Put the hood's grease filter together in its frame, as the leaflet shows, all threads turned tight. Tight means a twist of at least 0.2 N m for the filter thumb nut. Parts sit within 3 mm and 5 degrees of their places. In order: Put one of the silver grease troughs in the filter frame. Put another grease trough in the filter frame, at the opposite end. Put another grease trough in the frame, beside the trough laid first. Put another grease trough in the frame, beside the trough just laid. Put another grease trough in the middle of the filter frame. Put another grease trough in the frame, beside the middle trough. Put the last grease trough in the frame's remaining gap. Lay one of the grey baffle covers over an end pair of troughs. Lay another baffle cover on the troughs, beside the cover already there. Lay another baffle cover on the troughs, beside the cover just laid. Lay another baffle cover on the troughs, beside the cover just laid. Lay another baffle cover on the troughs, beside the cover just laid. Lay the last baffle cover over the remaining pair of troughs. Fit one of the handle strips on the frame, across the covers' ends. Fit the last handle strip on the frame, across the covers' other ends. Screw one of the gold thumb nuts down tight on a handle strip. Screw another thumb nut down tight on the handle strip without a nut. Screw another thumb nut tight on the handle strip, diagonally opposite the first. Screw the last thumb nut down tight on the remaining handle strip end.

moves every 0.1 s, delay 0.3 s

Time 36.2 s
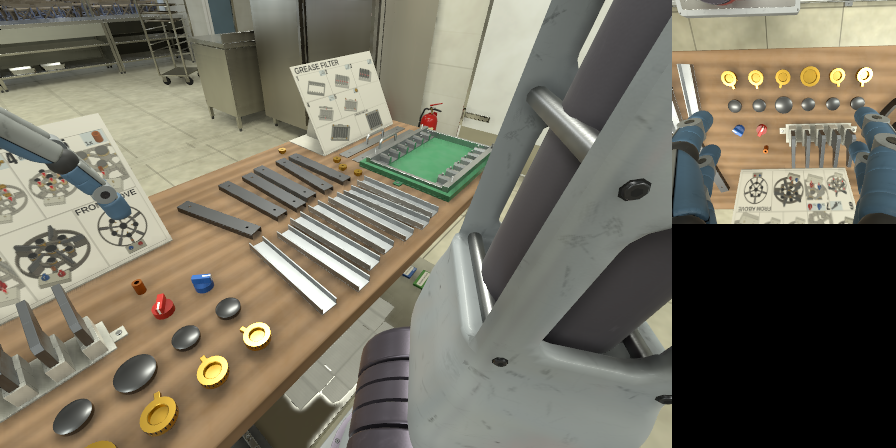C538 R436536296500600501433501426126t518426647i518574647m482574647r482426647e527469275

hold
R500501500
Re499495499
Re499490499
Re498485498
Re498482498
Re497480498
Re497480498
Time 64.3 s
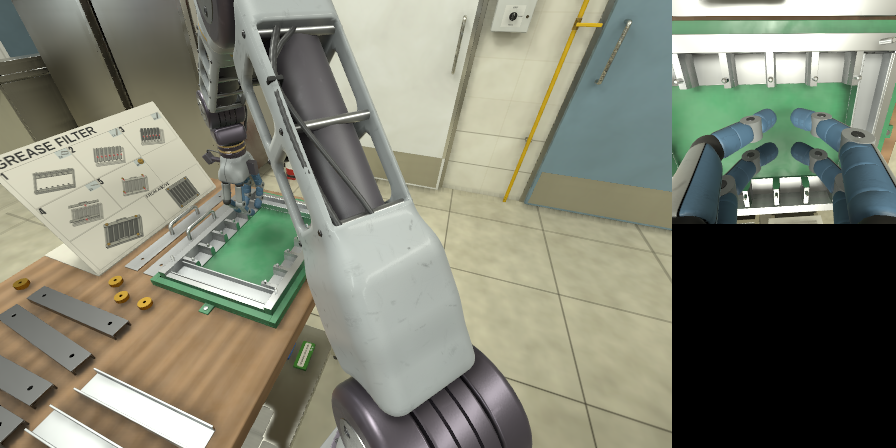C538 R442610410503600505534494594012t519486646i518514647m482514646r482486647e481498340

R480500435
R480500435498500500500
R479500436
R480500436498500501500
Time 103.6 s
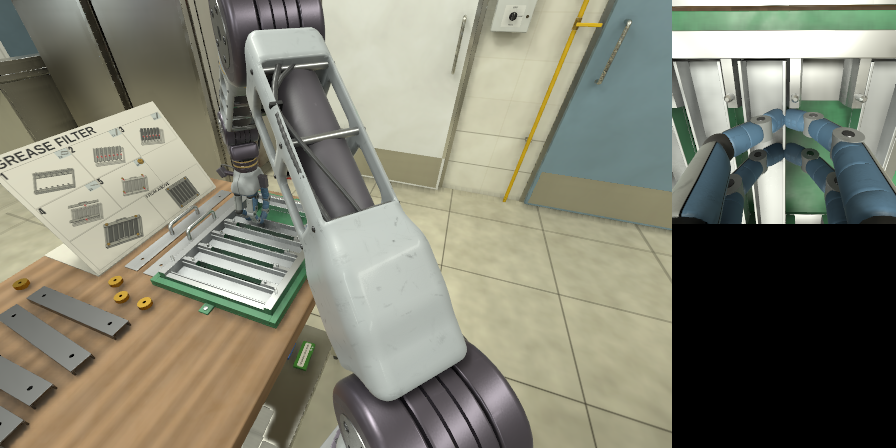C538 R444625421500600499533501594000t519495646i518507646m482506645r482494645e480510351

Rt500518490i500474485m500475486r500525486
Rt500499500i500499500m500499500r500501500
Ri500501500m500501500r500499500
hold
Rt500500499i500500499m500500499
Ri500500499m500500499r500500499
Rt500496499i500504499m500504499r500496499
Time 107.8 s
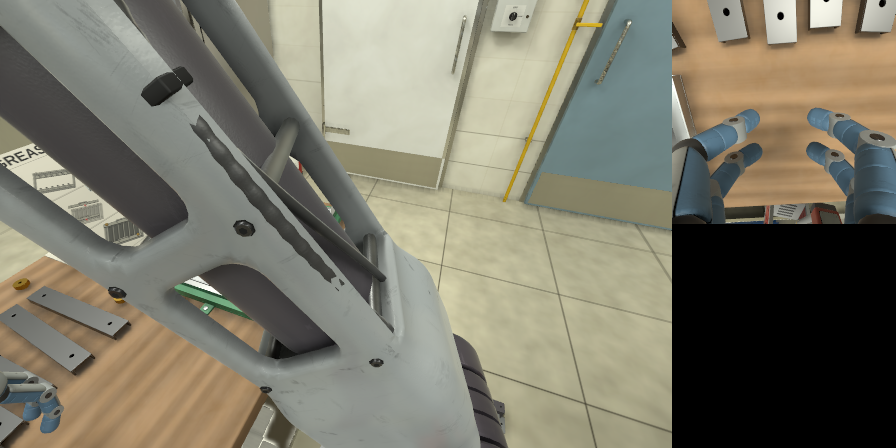C538 R397610281501600501539499592043t519470646i518530646m482530646r482470646e466483278

R484500451499501500500
R488500463
R493500478
R496500490
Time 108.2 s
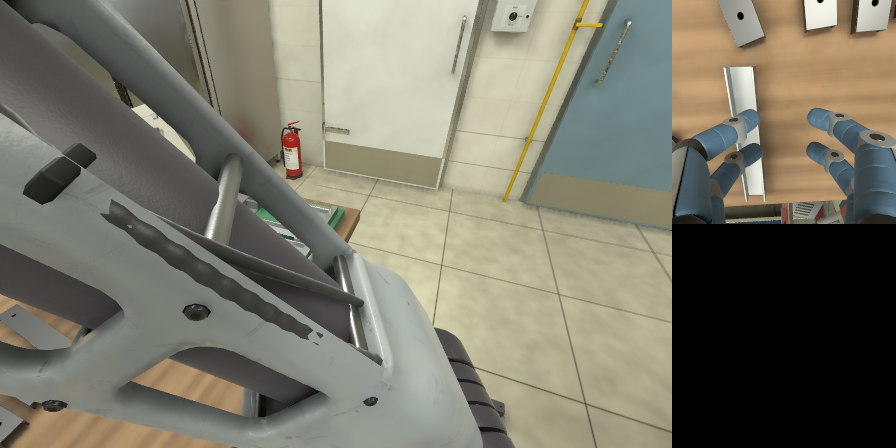C538 R389610256500600500540499591043t519470646i518530646m482530646r482470646e460487267

R499500498
hold
hold
R500507500
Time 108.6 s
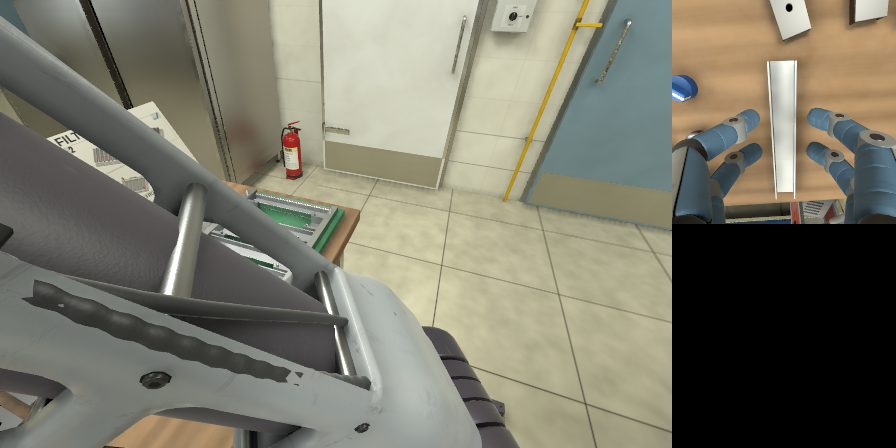C538 R385610245500600500541500591043t519470646i518530646m482530646r482470646e457489262

R500515500
R501525500
R502529500
R501528500
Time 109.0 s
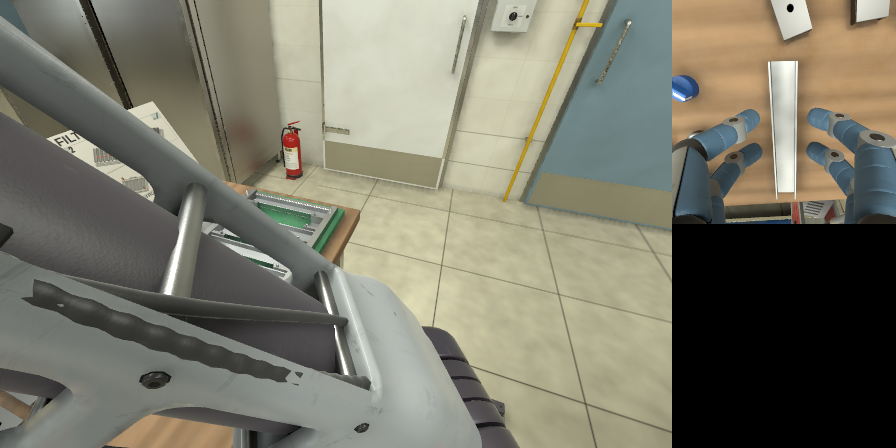C538 R385610245500600500541500591043t519470646i518530646m482530646r482470646e457489262

R500522500t500501500i500498500m500499500r500501500
R500517500t500505500i500495500m500495500r500505500
R501514500
R500508500t500505500i500495500m500495500r500505500
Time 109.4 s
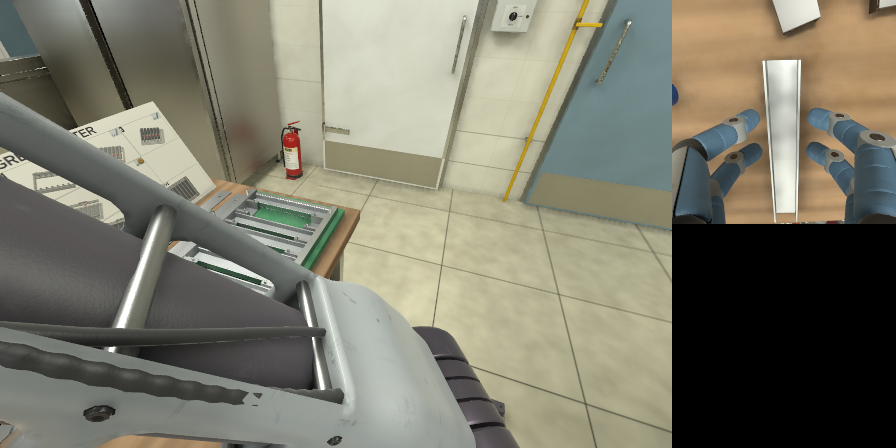C538 R386621245500600500541500591043t519470646i518530646m482530646r482470646e452494261

R500504500t500499500i500499500m500495500r500505500
Rt500503499i500496499m500496499r500504499
Rt500509497i500487496m500488496r500512496
Rt500516495i500478493m500480493r500521493
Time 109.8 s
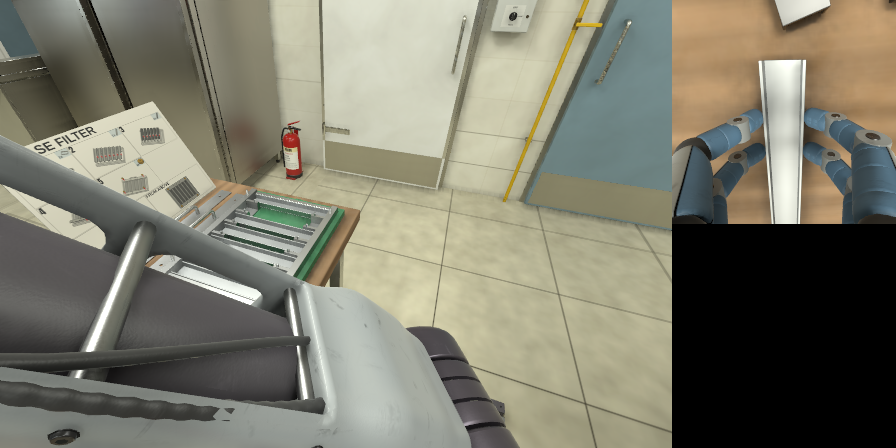C538 R386627245500600500541500591036t519474647i518526647m482526646r482474647e449496260

Rt500517495i500476492m500477492r500523492
Rt500516495i500477492
R500496500
R500488500
R501476502
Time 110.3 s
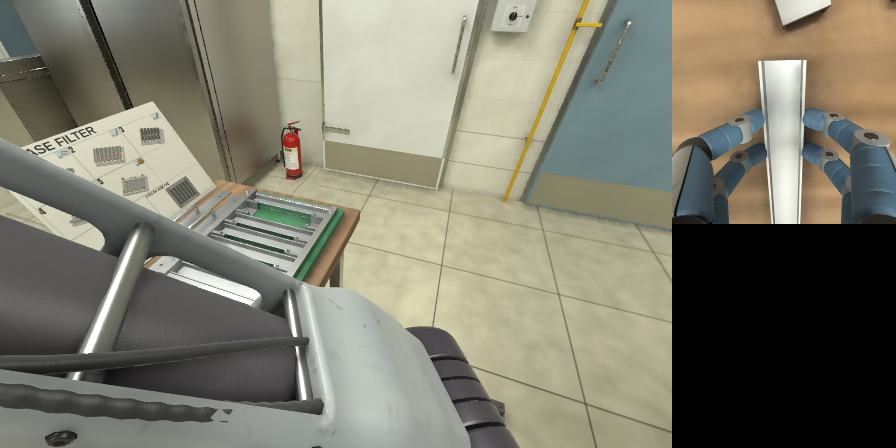C538 R386627245500600500541500591032t519476646i518524646m482524646r482476646e449496260

R501463505
R505461518
R512470537
R518483554
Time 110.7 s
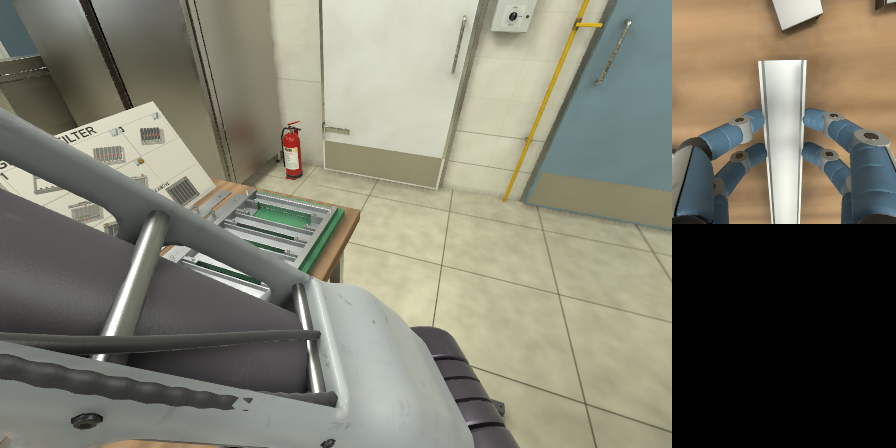C538 R386621246500600500541500591032t519476646i518524646m482524646r482476646e451494261

R520492561500499500500
R521498563
R521500564
R521500564501499499500
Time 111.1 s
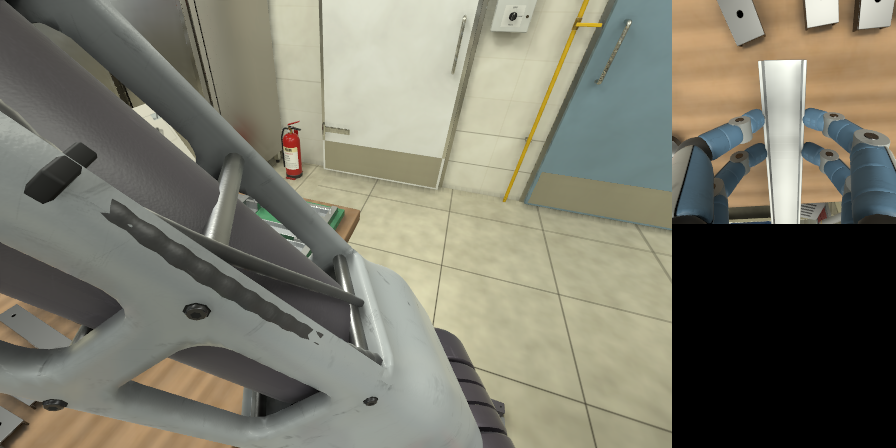C538 R391610262500600500541501591032t519476646i518524646m482524646r482476646e461486269

R521499563
R521499563
R521499563500499500500
R520500564
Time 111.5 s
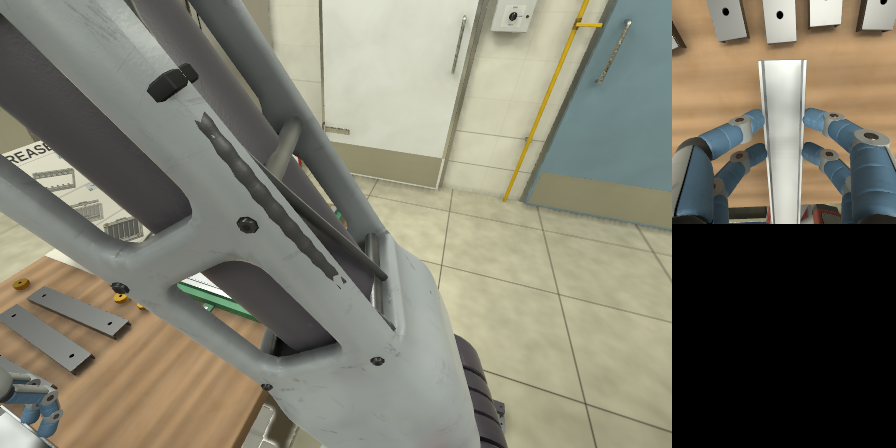C538 R400610288500600500539500592032t519476646i518524646m482524646r482476646e467482280

R521500563501499500500
R520500563501499499500
R521500563
R520500564501499500500
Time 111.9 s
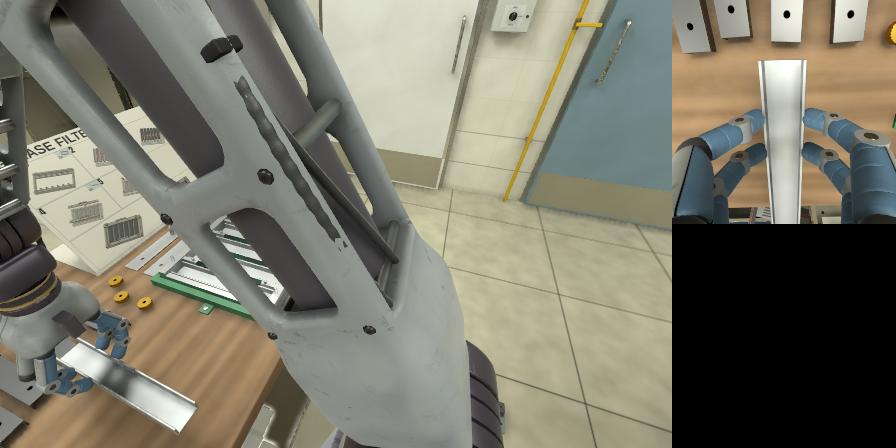C538 R409610313499600499538501592032t519476646i518524646m482524646r482476646e471481291

R521500564501499500500
R520500564
R521500563500499499500
R521499563
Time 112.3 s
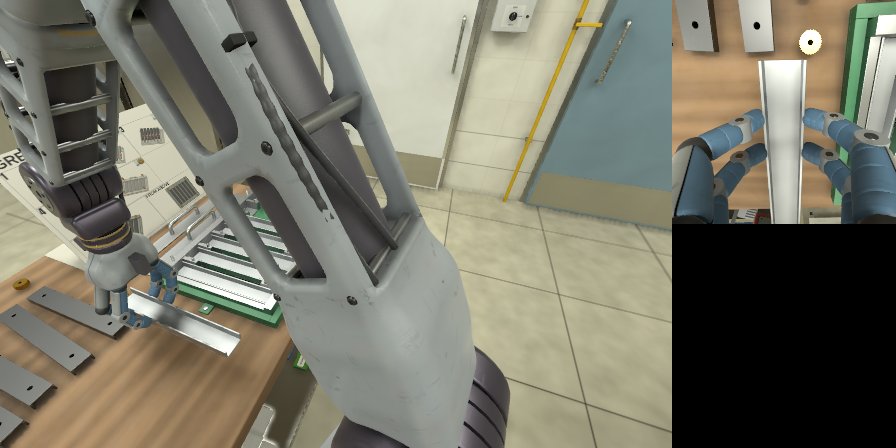C538 R417610339499600500537501593032t519476646i518524646m482524646r482476646e475482302

R520500564501499500500
R520500564501499500500
R521500563
R521500563501499499500
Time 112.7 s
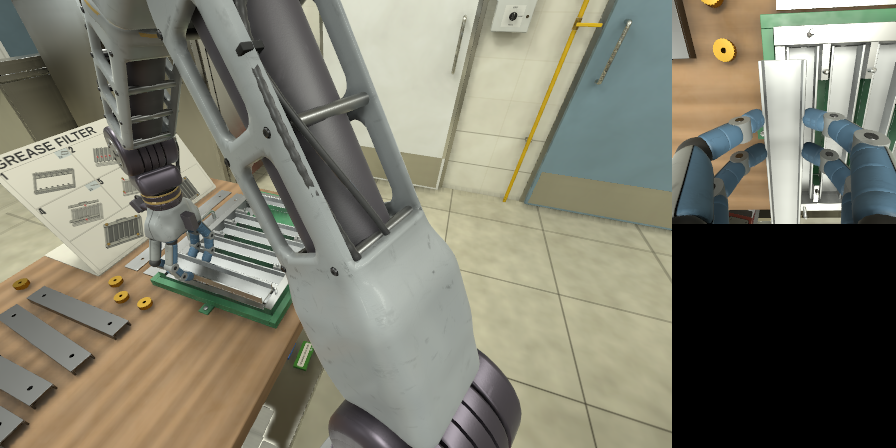C538 R426610365500600499536501593032t519476646i518524646m482524646r482476646e477485314

R521500563
R520501563500499500500
R521503564500499500500
R520507561501499500500
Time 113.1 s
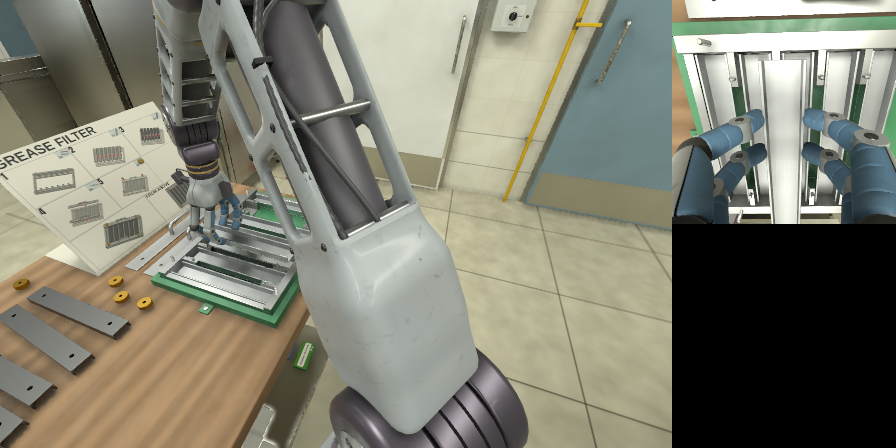C538 R435610391500600500534500594032t519476646i518524646m482524646r482476646e479491328

R519510557501499500500
R515511548
R512509536
R507505521501499500500
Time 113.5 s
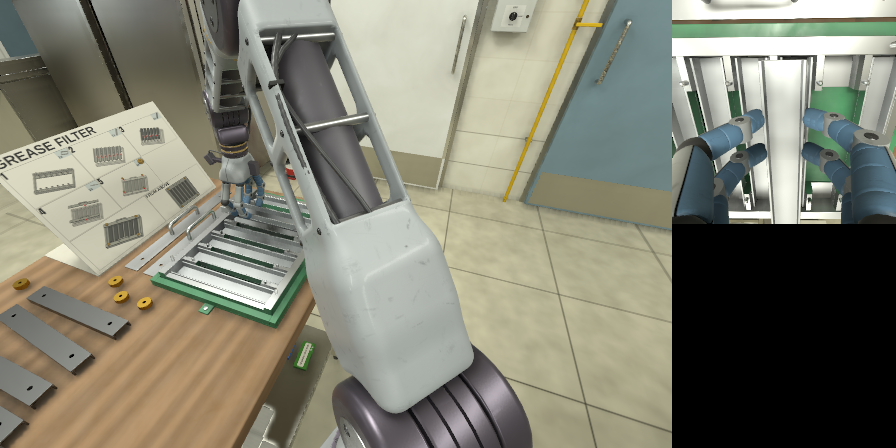C538 R444612416500600500533500594032t519476646i518524646m482524646r482476646e481500343

R503502509
hold
hold
R500499500
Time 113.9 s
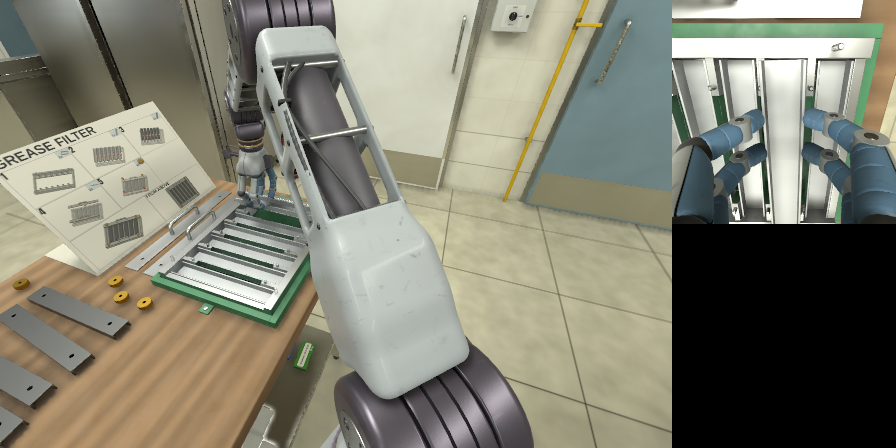C538 R448615429499600500532500595032t519476646i518524646m482524646r482476646e483509352

hold
R499499500500502500500
R498500500500503501500
R498501500501502502500
R500503500
R501504499501500502500
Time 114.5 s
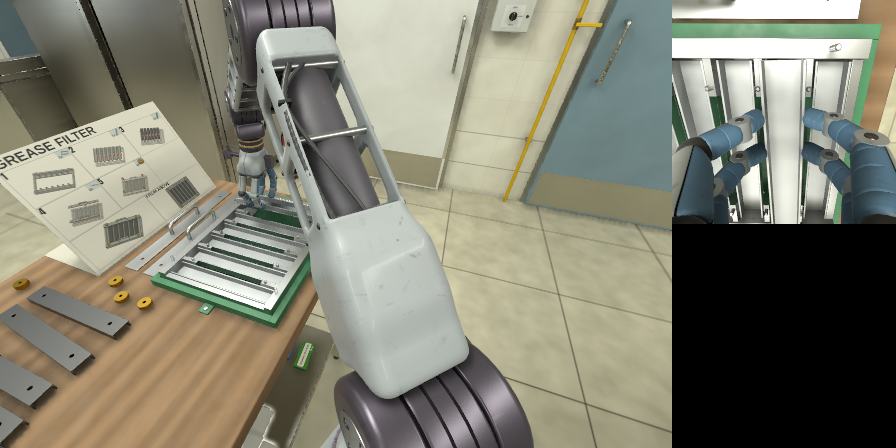C538 R448615429499600500533500594032t519476646i518524646m482524646r482476646e483510353

R501505500
R502504499500500501500
R503505499
R503505499500500499500
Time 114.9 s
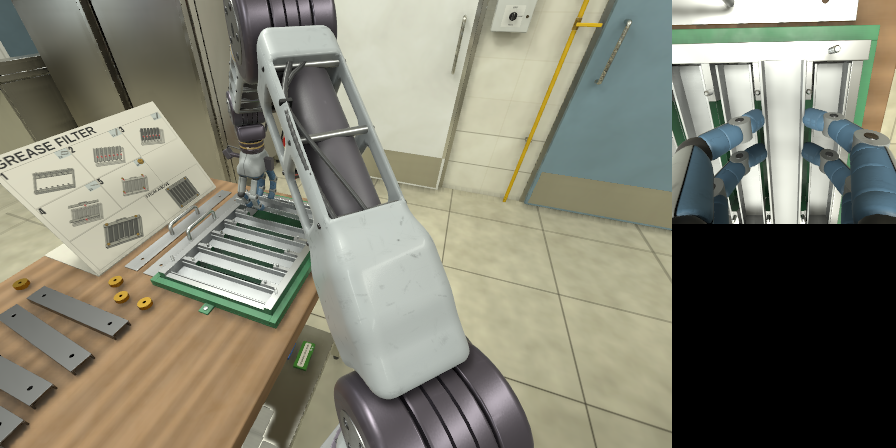C538 R447616429497600501535500594032t519476646i518524646m482524646r482476646e483509352

R501506500499500498500
R499507500499500497500
R499508500499500497500
R499509500499500498500
